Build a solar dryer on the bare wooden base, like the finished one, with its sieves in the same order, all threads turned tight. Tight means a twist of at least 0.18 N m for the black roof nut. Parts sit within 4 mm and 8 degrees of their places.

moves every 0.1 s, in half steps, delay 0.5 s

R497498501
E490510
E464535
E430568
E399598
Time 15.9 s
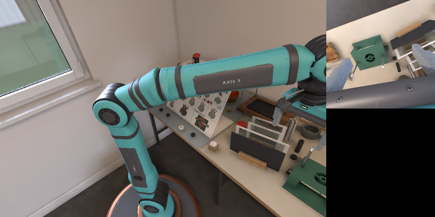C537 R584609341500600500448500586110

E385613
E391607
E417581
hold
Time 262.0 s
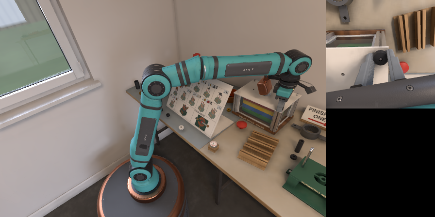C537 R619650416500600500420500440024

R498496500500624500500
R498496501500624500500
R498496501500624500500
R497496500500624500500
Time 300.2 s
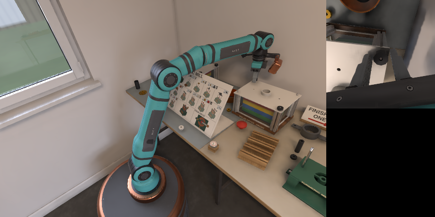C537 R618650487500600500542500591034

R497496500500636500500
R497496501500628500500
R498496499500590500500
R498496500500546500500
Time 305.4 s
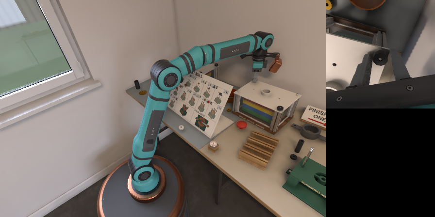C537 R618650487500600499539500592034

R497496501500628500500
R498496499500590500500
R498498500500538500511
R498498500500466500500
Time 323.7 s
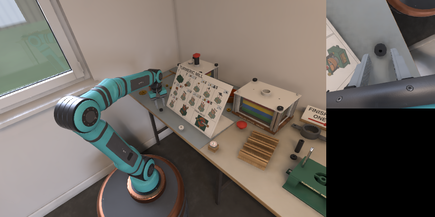C537 R471682491500600500406500467037

hold
hold
R499498497500500500494
hold
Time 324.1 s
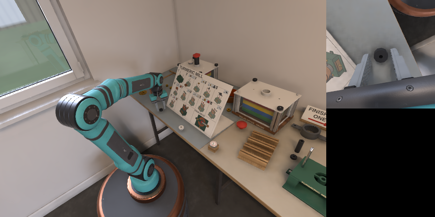C537 R471688491500600500406500467037

R499498497500500500494
R498498499
R498498499500500500494
hold
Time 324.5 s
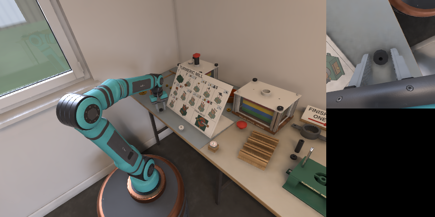C537 R470689491500600500406500467032

hold
hold
R498486499500500500494
R498468499
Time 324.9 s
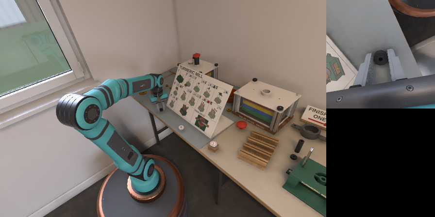C537 R470689491500600500406500467024

R498436499
R499410497
R503388499
R505378498
R516374497
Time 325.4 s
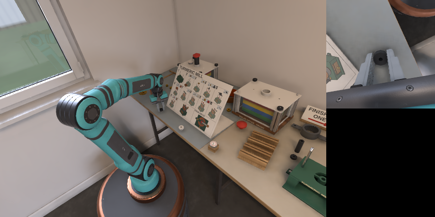C537 R470687491500600500406500467023

R528372493
R549374487
R567378483
R589386476
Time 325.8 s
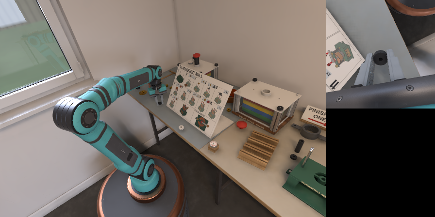C537 R471669491500600500406500467023

R607396474
R621406470
R628414466
R635422466
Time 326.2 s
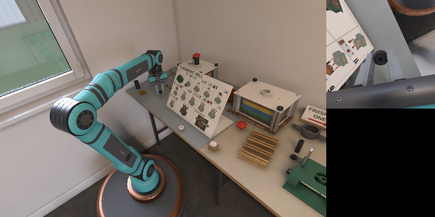C537 R478647489499600500406500467023

R638430463
R642440465
R642450463499498497500
R642460463499484497500
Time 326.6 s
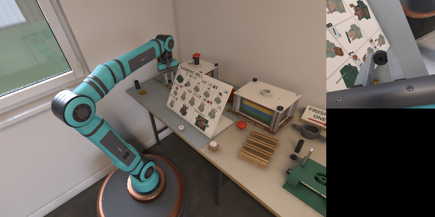C537 R498630485499600501406499467023

R642470463499468497500
R644482462499452497500
R648492463498442499500
R648504461498434499500
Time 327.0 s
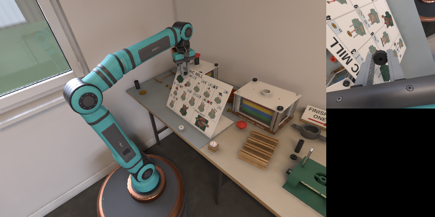C537 R522618479499600501406499467023

R647514463498432499500
R641530463500434497500
R632542465500442497500
R610562470499454498500
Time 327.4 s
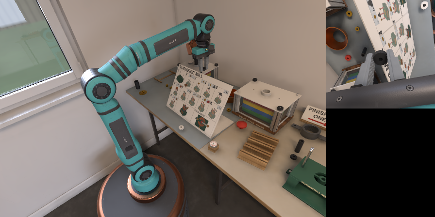C537 R547614473500600500416500445023

R585578476500466500500
R558592485
R536598491
R517580494499498498500
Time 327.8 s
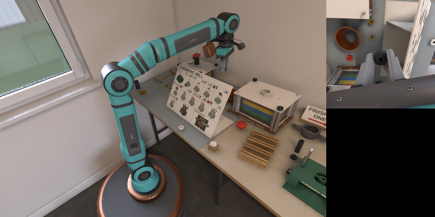C537 R572618466500600500444500417023

R505558497
R500528500
hold
hold
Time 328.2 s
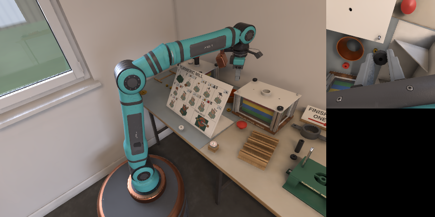C537 R585634463499600500457500410023

hold
R498506501
R498516501
R498522501
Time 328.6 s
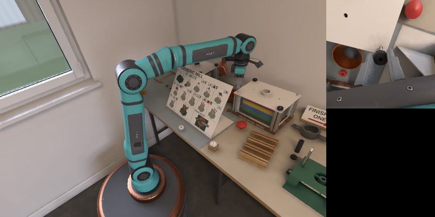C537 R586641463500600500458500409023

R497522499
R497520499
R497518499
R498516501
R498514501
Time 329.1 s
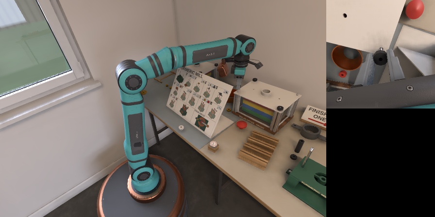C537 R586644463500600500458500409023

hold
hold
hold
R497498499500544500500
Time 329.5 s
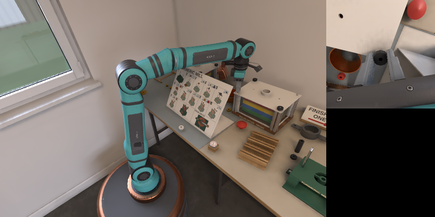C537 R586648463500600500458500409023

R497498499500590500500
R499498498500624500500
R499498498500630500500
R498498499500630500500
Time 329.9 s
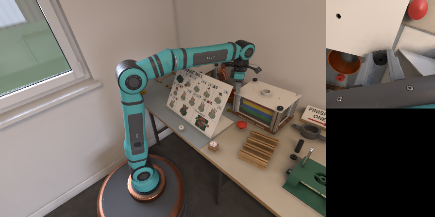C537 R586649463500600500458500409023

R498498499500630500500
R498498499500630500500
R500498500500630500500
R500498500500630500500
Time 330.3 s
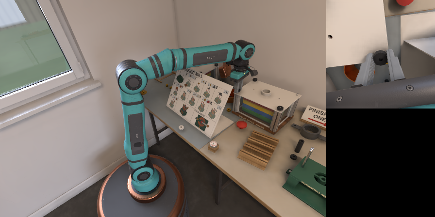C537 R586649463500600500413500451023

R500498500500630500500
R500498500499632498500
R500498500499632498500
R500498500498630499500
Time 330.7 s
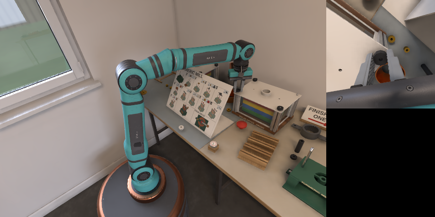C537 R586649463500600500404500528023

R500498500500630500500
R501498498500630500500
R500498498498630500500
R500498498498630500500
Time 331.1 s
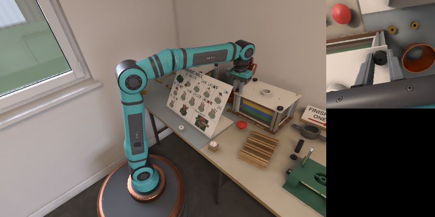C537 R586649463500600500453500588023

R499498498498630501500
R499498498497632499500
R500498497497632500500
R500498497500630500500
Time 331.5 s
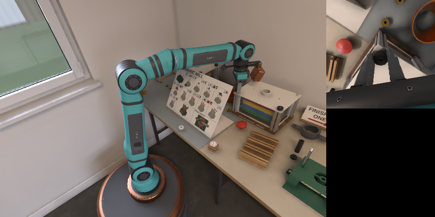C537 R586649463500600501530500595023

R499498497500622500500
R501498498500586500500
R500498498498536500511
R500498498498468500500
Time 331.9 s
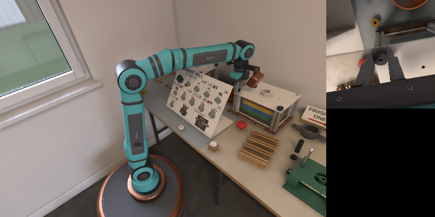C537 R586649463500600500590500544023

R498498498500414500500
R498498500500380500500
R498498500500370500500
R498498501500370500500
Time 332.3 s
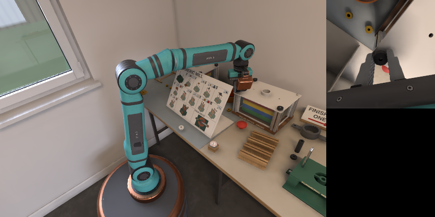C537 R586649463500600500599500489035

R497498501500370500500
R497496500500370500500
R497496500500370500500
R497496499502370499500
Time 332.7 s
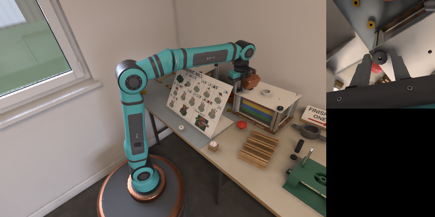C537 R586649463500600500588500547034

R498498499502370499500
R498498498502368500500
R498498500500368500500
R498498499500370500500
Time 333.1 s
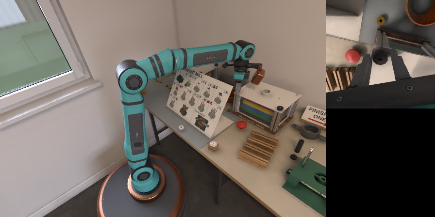C537 R586649463500600500528500596034

R497498501500370500500
R497498500500370500500
R497498500502370499500
R497496499502370499500
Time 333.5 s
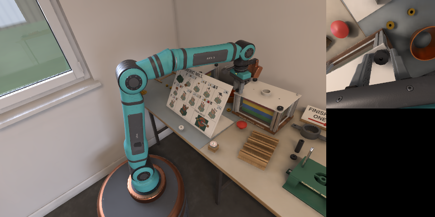C537 R586649463500600500450500586034

R498496499500370500500
R498498500500370500500
R500498502500370500500
R498498499500370500500
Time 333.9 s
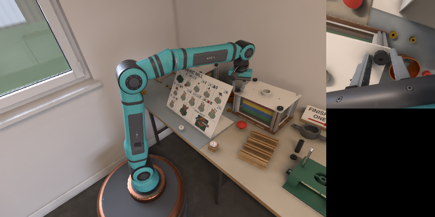C537 R586649463500600500403500525034

R498496499500376500500
R497498500500414500500
R498498501500464500484
R498498501500532500500
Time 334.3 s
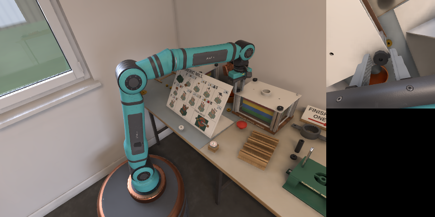C537 R586649463500600500415500448034

R497498499500586500500
R497498499500620500500
R497498500500630500500
R498498499500630500500
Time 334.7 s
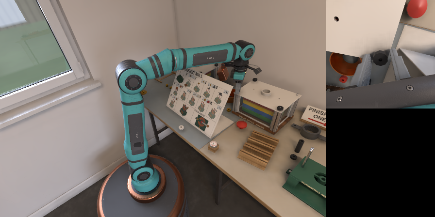C537 R586649463500600500456500410034

R498496499500630500500
R498496499500632500500
R500496500500632500500
R500496500500630500500
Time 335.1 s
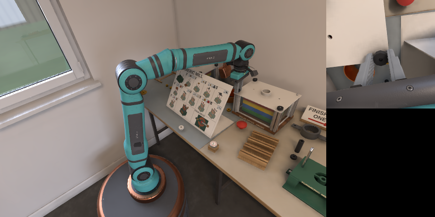C537 R586649463500600500413500450025

R500496500500630500500
R500496500500630500500
R500496500500632500500
R500496500500630500500
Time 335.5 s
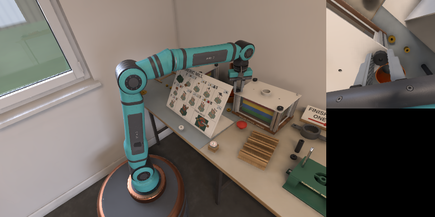C537 R586649463500600500404500528025

R500496500500630500500
R500496500501630498500
R500496498498632498500
R502496498498632498500
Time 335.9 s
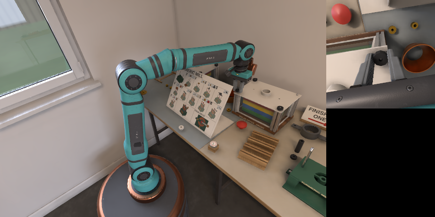C537 R586649463499600500453500588025

R501496497500630500500
R501496497500630500500
R500496497500630500500
R500496497497630500500
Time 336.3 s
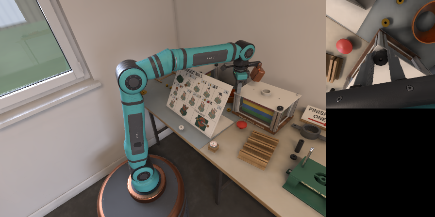C537 R586649463500600500531500595025

R499496497497624501500
R501496498498586499500
R500496498500544500500
hold
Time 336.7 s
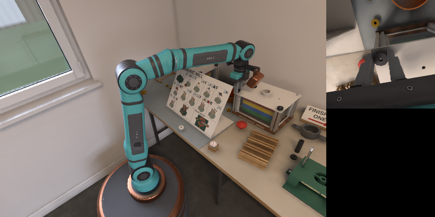C537 R586649463500600501590500544025

hold
hold
R500496498500454500510
R500496498500410500509
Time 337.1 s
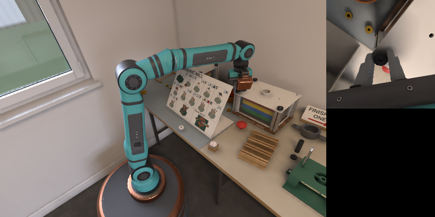C537 R586649463500600500599500488025

R498496498500376500500
R498498500500370500500
R496498499500370500500
R498498499501368498500
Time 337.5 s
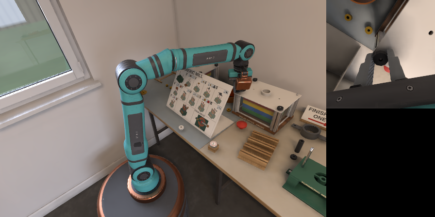C537 R586649463500600500600500492034

R497496500501370498500
R497496500500370497500
R497496499499370498500
R498498499500368500500
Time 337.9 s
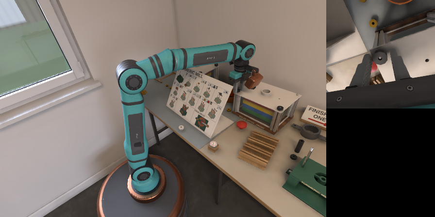C537 R586649463499600500577500564034

R498498500500370500500
R498498500500370500500
R498498499500370500500
R498498499500370500500
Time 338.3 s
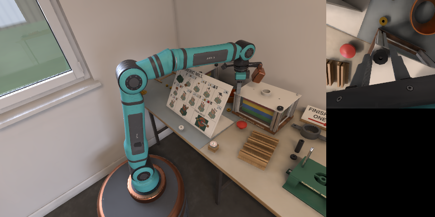C537 R586649463500600500508500600034

R497498500500370500500
R498498501500370500500
R498496501500368500500
R498498500500370500500
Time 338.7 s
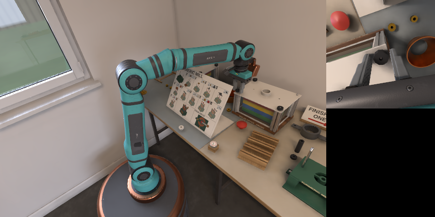C537 R586649463500600500434500575034

R498498500500370500500
R498498500500370500500
R498496499499370502500
R498498499499376502500
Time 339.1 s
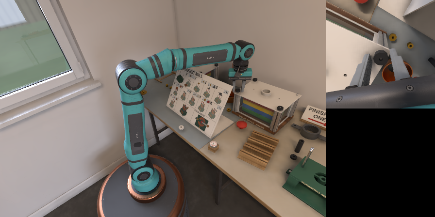C537 R586649463500600500400500505034

R499498499500414500500
R497500500500464500484
R497498499500534500500
R498498501500586500500
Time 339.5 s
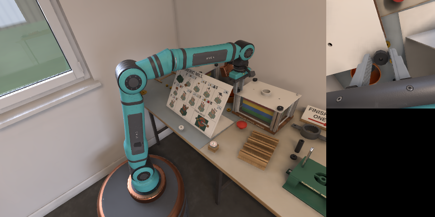C537 R586649463500600500427500432034

R498498501500620500500
R498498501500630500500
R499498502500632500500
R499498502500632500500
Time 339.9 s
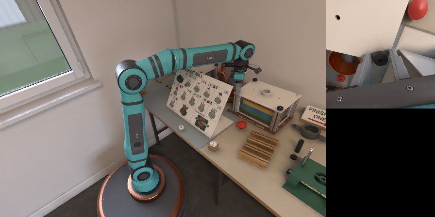C537 R586649463500600500452500412024

R500498500500630500500
R500498500500630500500
R500498500500630498500
R500498500499632498500
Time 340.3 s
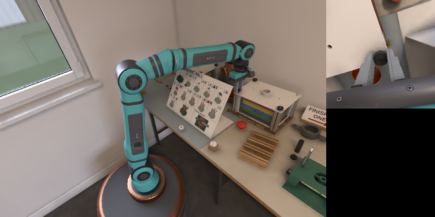C537 R586649463500600500405500469023

R500498500499632498500
R500498500499632498500
R500498500500632500500
R502498501500632500500
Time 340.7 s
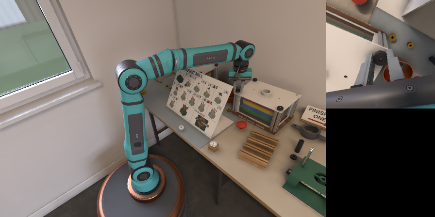C537 R586649463499600500411499546023

R502498501500630500500
R502496500498630498500
R502496500498630498500
R502496499499632498500
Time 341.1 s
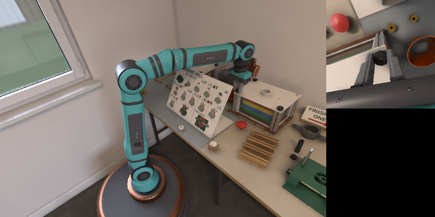C537 R585649463499600500471500596023

R502496499499632498500
R500496497499632498500
R501496498498630499500
R501496498498624499500
